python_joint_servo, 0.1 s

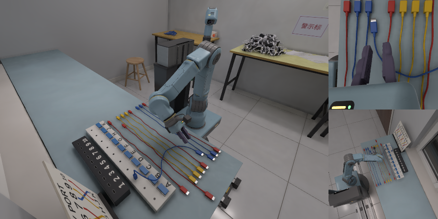R joints 52 18 -39 110 32 93 22, 251 -405 70, 73 11 -67, 21 -97 7, 19. Torso joints 176. Base. Camera 478 -782 555, -55 58 -60, 72 70 2
arm.servo_j([0.905, 0.311, -0.677, 1.914, 0.559, 1.629, 0.388])
arm.gripper.move(0.019)
torso.move(0.176)
base.move(0.000, 0.000, 0.000)

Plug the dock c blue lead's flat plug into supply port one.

arm.servo_j([0.906, 0.313, -0.675, 1.988, 0.637, 1.631, 0.394])
